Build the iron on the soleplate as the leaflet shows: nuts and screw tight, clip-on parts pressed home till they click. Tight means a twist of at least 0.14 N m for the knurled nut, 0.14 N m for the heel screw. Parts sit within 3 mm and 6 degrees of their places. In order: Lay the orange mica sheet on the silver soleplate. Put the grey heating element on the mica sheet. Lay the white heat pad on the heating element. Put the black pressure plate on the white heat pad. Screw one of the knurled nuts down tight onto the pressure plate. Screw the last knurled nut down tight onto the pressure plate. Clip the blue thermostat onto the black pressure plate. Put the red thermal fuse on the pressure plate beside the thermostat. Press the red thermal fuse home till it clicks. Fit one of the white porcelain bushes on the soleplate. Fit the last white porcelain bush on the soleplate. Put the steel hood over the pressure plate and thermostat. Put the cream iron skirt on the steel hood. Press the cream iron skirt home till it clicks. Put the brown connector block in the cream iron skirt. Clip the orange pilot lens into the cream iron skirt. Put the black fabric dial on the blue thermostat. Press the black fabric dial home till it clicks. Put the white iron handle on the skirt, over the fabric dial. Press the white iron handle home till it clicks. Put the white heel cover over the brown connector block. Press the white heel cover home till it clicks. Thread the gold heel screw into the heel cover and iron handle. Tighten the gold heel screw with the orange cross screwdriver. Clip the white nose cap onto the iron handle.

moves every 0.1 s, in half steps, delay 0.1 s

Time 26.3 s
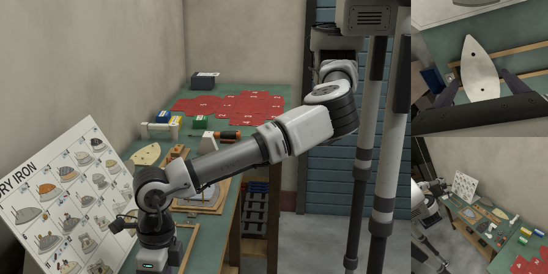C520 R477640420500600500517500599096e560557448

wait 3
R500502500500500500497
hold
hold
R499480508
R502460522500504500500
R507452552500520500500
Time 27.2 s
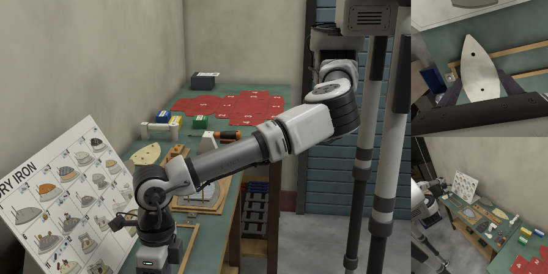C520 R477638421500600500517500598081e560556448

R514464583500538500500
R516474605500548500500e539474493
R517480611500548500500e532482495
R517480613502546500500
R517480613502546500500
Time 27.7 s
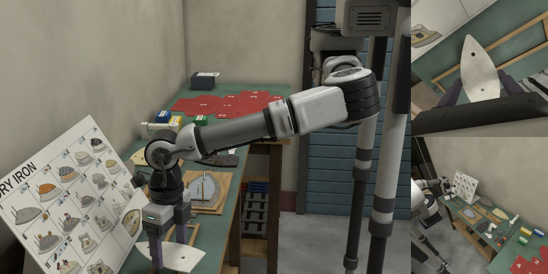C520 R481630444500600500549500587081e568549446

R517482613500546500500
R517482613500548500500
R517482613502548498500
R517482611502546498500
R515482613502546500500
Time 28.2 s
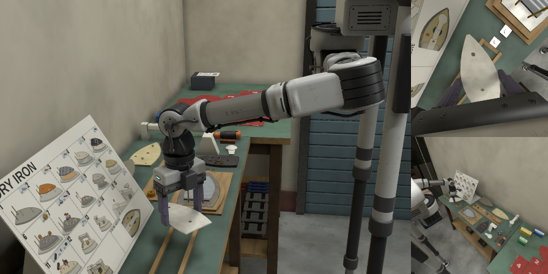C520 R486625472500600500580500559081e570543446

R517484613500546500500
R517482613500546500500
R517482611500546498500
R517482611502546498500
R517482611502546500500e446500517
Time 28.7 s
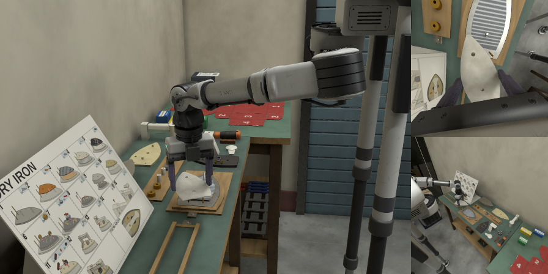C520 R490620501500600500598500522081e562539449

R516484607502546500500
R515490599500544500500
R512506583500534500500
R511524563500524500500
R506542535
